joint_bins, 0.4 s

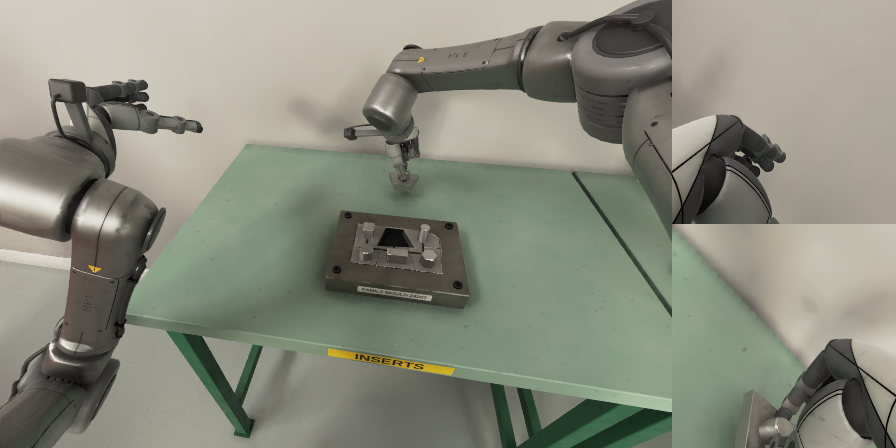R joints 103 34 -109 60 -100 66 -118, 791 -151 66, -7 -28 -96, 97 -26 0, 4, tips 16 37 134, 17 66 135, 7 48 69, -11 45 61. L joints 32 28 -8 144 -4 -92 105, 602 264 302, 84 -50 -23, -54 -83 -16, 104, tips 9 10 133, 25 -112 135, 7 -113 135, -11 -113 131. Torso joints 643. Base. Camera 140 2 488, 74 1 -67, 2 -100 0

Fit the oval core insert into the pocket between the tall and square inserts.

143 116 121 130 158 199 212 0 129 127 128 128 128 128 128 128 128 128 128 128 129 128 128 128 128 128 128 255 128 128 128 128 128 128 128 128 128 128 128 128 127 128 128 128
